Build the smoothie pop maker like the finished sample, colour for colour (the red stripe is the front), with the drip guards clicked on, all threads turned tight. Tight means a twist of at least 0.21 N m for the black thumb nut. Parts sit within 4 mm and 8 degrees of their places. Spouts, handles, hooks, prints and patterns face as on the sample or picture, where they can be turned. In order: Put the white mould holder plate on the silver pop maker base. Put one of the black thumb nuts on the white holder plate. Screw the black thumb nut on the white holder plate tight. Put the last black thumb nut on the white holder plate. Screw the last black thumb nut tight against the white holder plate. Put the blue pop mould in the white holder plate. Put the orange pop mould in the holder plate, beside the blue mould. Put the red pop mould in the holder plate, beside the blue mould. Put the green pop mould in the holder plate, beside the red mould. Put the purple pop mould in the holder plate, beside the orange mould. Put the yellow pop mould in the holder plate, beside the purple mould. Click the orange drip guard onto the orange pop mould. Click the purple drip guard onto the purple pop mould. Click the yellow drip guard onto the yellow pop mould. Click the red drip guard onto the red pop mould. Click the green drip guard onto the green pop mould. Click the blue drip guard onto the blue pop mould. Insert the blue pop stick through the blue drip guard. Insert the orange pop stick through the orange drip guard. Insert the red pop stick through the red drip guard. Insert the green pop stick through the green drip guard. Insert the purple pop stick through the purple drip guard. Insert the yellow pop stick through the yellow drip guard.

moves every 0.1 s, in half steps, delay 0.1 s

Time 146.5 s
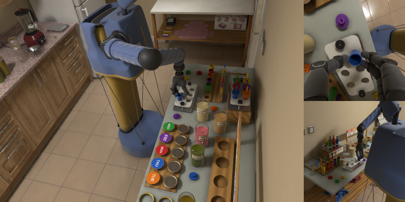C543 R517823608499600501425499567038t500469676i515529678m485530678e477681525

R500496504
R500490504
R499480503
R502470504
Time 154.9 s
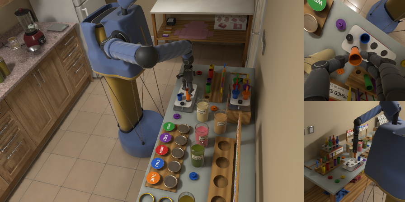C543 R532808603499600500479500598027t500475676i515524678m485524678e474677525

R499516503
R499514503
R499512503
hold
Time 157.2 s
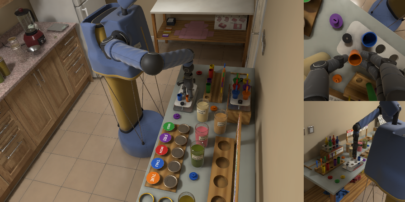C543 R532823603499600500480500598034t500471676i515528678m485528678e479687524

hold
Ri500504500
R501496502
R501488502
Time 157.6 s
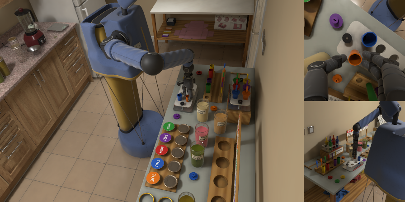C543 R532823603499600500480500598044t500466676i515532678m485533678e479687524

R499478503
R501468506500498500500
R505462511500496500500
R517468528500494500500
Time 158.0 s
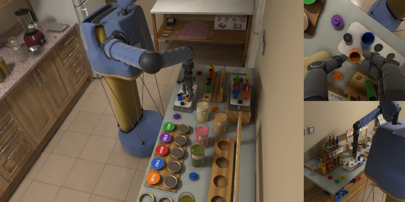C543 R532817604499600500478500598044t500466676i515532678m485533678e477684524

R531478545500490500500e538484531
R545486563500486500500e559488548
R555490576500482500500e569494557
R558494586500480500500e577502565
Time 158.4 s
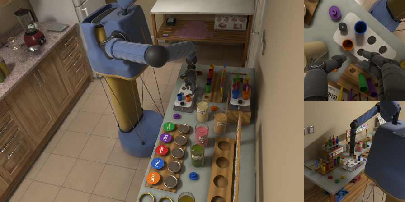C543 R541814616499600500469500595044t500466676i515532678m485533678e489681534

R558494588499480498500e576502567
R560496587499480498500e572502569
R560498587502480499500e566504571
R561498589502480499500
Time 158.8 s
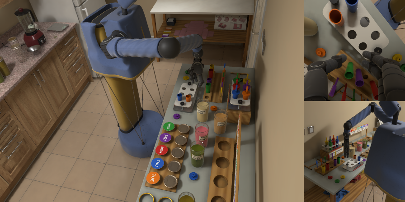C543 R554814634499600500455500589044t500466676i515532678m485533678e505680550

R561498589501480497500
R561498589501480497500
R561498589501480497500e555506581
R563498588499480498500e551498587
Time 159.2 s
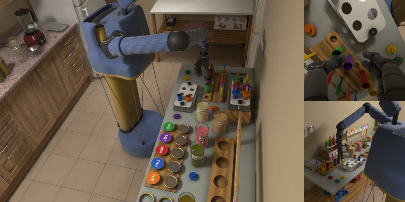C543 R569814655499600500441499581044t500466676i515532678m485533678e518681568

R560498587499480498500e548504584
R558498586502480499500e543508584
R557498580502482499500
R550498570501484497500
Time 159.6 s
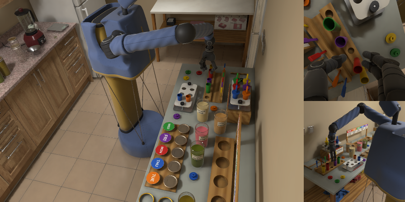C543 R580814670499600500431499572044t500466676i515532678m485533678e528682587

R538498557499486498500
R524498540499492498500
R515498524501496497500
R507496510501498497500
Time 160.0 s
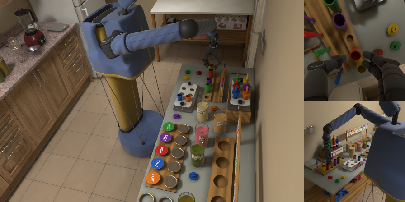C543 R587814680499600500426499567044t500466676i515532678m485533678e532683596

hold
R498498501
hold
hold
hold
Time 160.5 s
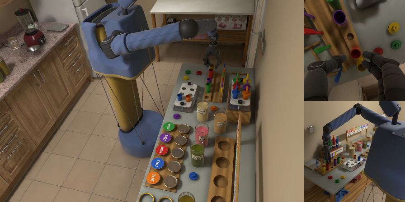C543 R587814680500600500426500567044t500466676i515532678m485533678e532683596

hold
R496506502
R496518502
R495534502
R495544502
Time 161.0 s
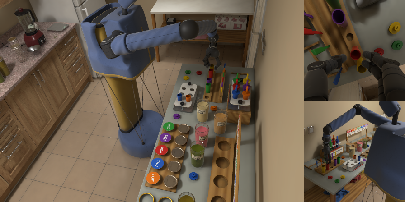C543 R587818680500600500426500567044t500466676i515532678m485533678e533686596

R497540503
R499526503e507518506
Re503508503
R496502502
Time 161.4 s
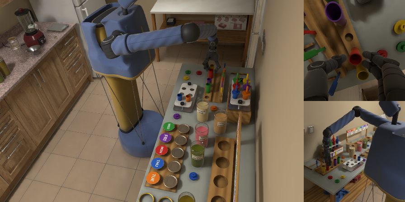C543 R587824680500600500426500567044t500466676i515532678m485533678e534689597

hold
hold
hold
Rt500508500i500492500m500491500
Rt500511500i500488500m500488500
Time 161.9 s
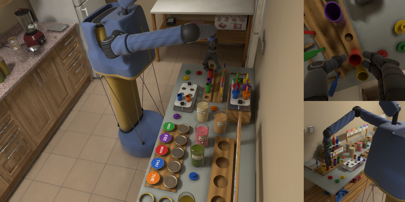C543 R586824680500600500426500567037t500470676i515529678m485529678e534690597

Rt500507500i500493500m500493500
Rt500503499m500497499
Rt500507497i500496498m500494497
Rt500512495i500492496m500490496
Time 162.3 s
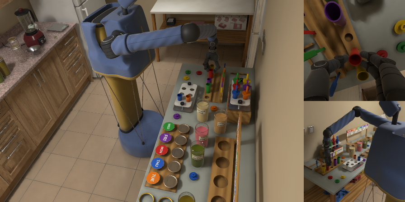C543 R586824680500600500426500567028t500474676i515524678m485525678e534690597

R499492503t500512496i500492497
R499482503t500512496i500491497m500489497
R498466501
R498448501
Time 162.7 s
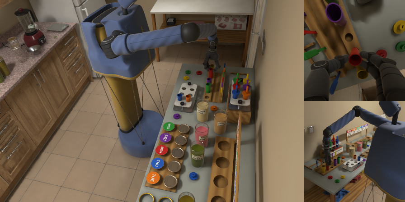C543 R586821680500600500426500567027t500474675i515524677m485524678e533688596

R490438493i500492498m500490497e484460489
R474438481e477458473
R453448462e469464450
R432456445e460468430
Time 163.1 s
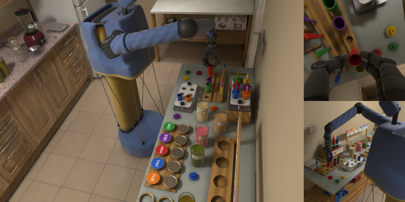C543 R579808674501600500426500567027t500474675i515524677m485524678e528678590

R420466433e453470418
R415476426e449476415
R413484427499500503500e448482416
R414486429e447486419
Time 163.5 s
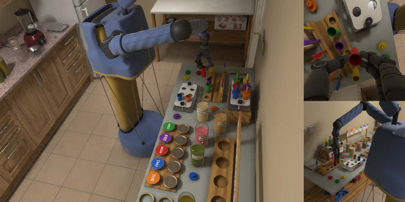C543 R564804660501600500426500567027t500474675i515524677m485524678e517672572

R412486430e442488418
R414486429e438488420
R413486427e435490422
R411486428e428490422
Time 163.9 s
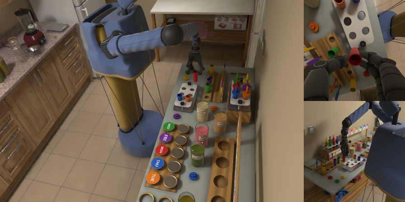C543 R543801642501600500426500567027t500474675i515524677m485524678e504669555

R412492430e427494425
R415498431e426498426
R422506438e433506433
R435520448e447518445
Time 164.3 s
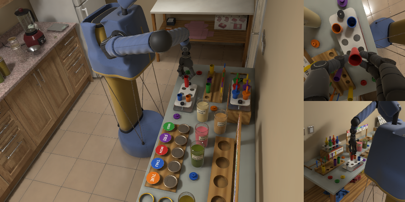C543 R526801628501600500426500567027t500474675i515524677m485524678e488668540

R456526465499500503500
R477524484
R492518497
hold
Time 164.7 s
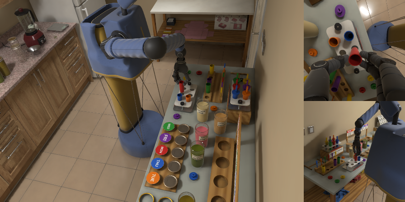C543 R522806624500600500426500567027t500474675i515524677m485524678e485672535

hold
hold
hold
R499498503
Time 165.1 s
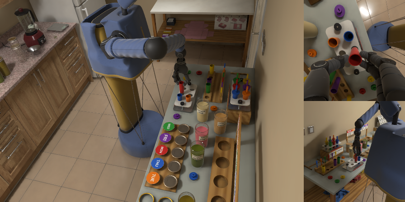C543 R522806624499600500426500567027t500474675i515524677m485524678e485672535

R499498503
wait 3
R499506503
R502514504501500502500
R502518504
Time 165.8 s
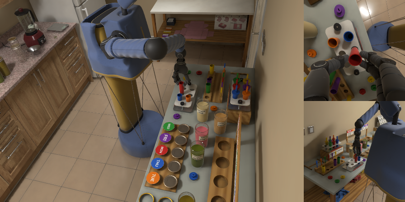C543 R522809624499600500426499567027t500474675i515524677m485524678e486674535

R501516502
R499514503
R499512503
R499506503
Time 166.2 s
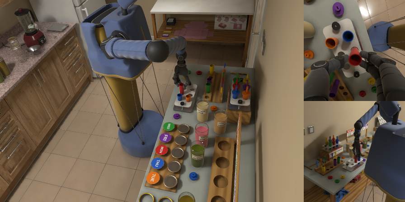C543 R522812624498600500426499567027t500474675i515524677m485524678e487677534

hold
R499498503
hold
R499500503
R499508503
R499518503e505514496
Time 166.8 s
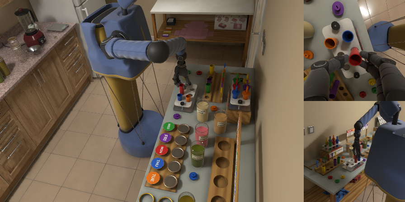C543 R522813624499600500426499567027t500474675i515524677m485524678e488678534

R499534503e511528495
R499546503e515540495
R499542503e511536495
R499528503
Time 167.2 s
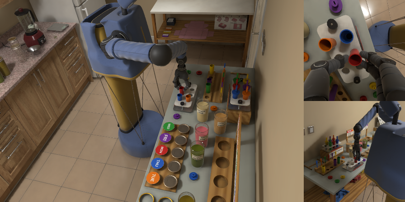C543 R522822624498600500426499567027t500474675i515524677m485524678e491684535

R497512503
hold
hold
Rt500509498i500494499m500492498
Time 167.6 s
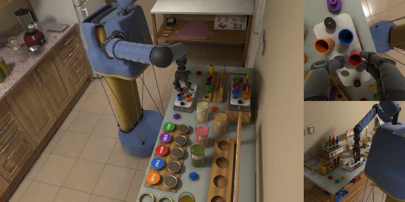C543 R522823624499600500426499567028t500474676i515524677m485525678e492685535

Rt500503499i500498499m500497499
Rt500499500i500501500m500501500
Rt500498500i500502500m500502500
Rt500497500i500503500m500503500
Rt500496500i500504500m500504500
Rt500495500i500506500m500506500
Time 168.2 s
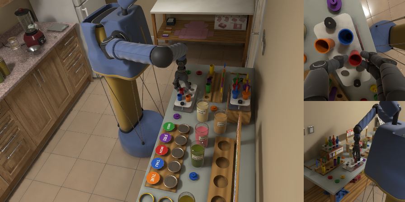C543 R522823624499600500426499567034t500471676i515527678m485528678e492685535

hold
Rm500503500
R499490503t500498500
R500478504
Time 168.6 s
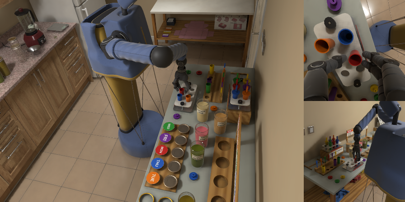C543 R522822624499600500426499567043t500467676i515532678m485532678e491685535

R503468503t500499501
R509464505
R526468508500502500500
R551476512e512484517
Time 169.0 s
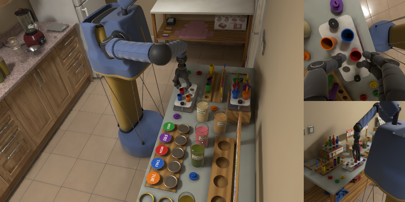C543 R526816625499600501426499568044t500466677i515532678m485532678e490680535

R576484519e528490529
R596490523e540498537
R605494526499500498500e545504542
R607496525
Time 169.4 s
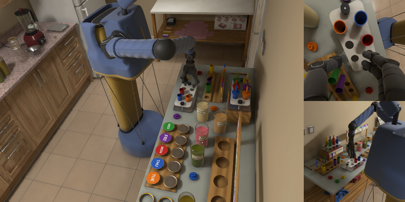C543 R543814629498600501426498568044t500466677i515532678m485532678e498679544

R605496526
R605496524
R595498521
R579498520e536506541
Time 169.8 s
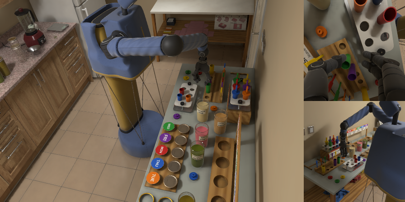C543 R567814633498600500426498568044t500466677i515532678m485532678e508681554

R556498517
R535496511
R515498504
R503498503
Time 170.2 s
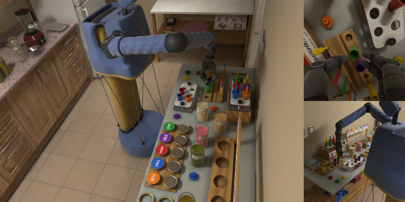C543 R574814635499600500426499568044t500466677i515532678m485532678e512681559

hold
hold
hold
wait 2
R499506503
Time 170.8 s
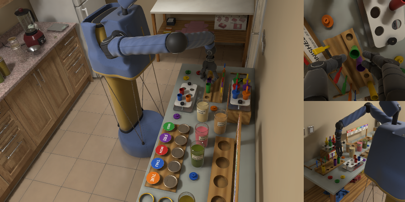C543 R574814635499600500426499568044t500466677i515532678m485532678e512681559

R501518502
R501534502
R500542500
R498538501499500498500
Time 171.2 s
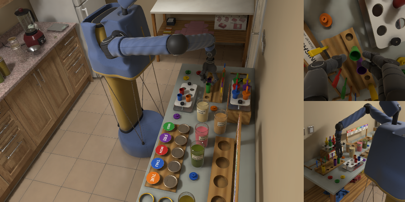C543 R574822635499600500426499568044t500466677i515532678m485532678e514686559

R499526503
hold
hold
R499498503
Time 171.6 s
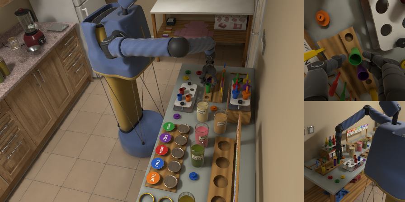C543 R574824635500600500426500568044t500466677i515532678m485532678e515688558

hold
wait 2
Rt500509500i500493500m500492500
Rt500512500i500489500m500488500
Rt500501499i500500501m500499500
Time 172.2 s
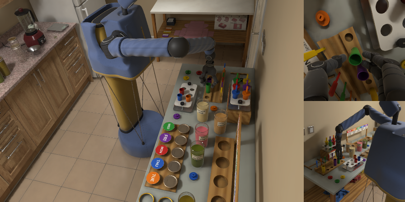C543 R574824635500600500426500568032t500472677i515527678m485527678e515688558

Rt500504498i500497499m500497499
Rt500509497i500494498m500494498
Rt500515496i500489497m500489497
R499492503
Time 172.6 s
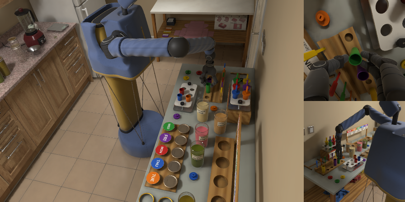C543 R574824635500600500426500568028t500475676i515526677m485526678e515688558

R499482503i500490497m500489497
R499468503e495478504
R499452503
R491442504
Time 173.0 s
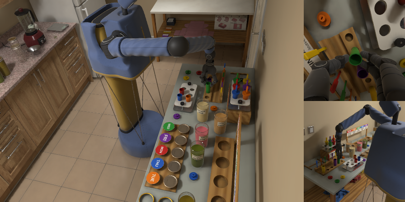C543 R574820635500600500426500568027t500475676i515525677m485525678e513684558

R475440507
R450446507
R422456511499500503500
R403468512e466474473
